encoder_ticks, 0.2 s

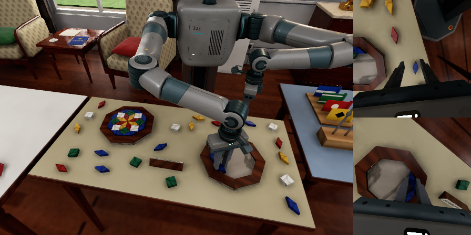R joints 88 8 -95 72 -90 84 -131, 680 22 47, 0 0 -100, 27 -96 0, 23. L joints 96 42 -101 139 -93 82 -14, 405 166 81, 0 0 -100, -93 36 0, 51. Torso joints 645. Base. Camera 1112 -145 695, -73 0 -68, -1 100 1
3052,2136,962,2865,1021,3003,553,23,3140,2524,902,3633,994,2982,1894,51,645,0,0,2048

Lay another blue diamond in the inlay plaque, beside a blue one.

3046,2140,958,2867,1016,2997,552,0,3140,2524,901,3634,994,2982,1894,51,645,0,0,2048
